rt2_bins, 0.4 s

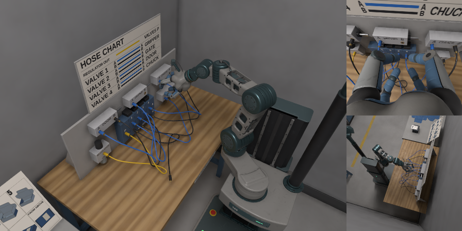R -86 -551 343, 6 -74 -67, -74 42 -52, 38, tips 0 -28 157, 28 0 158, 0 29 157, -28 0 157. Base. Camera 788 41 1146, -62 -39 -69, -54 84 1

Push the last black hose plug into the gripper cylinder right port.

0 190 161 123 137 130 178 195 128 128 128 128 128 128 128 128 128 128 128 128 128 128 128
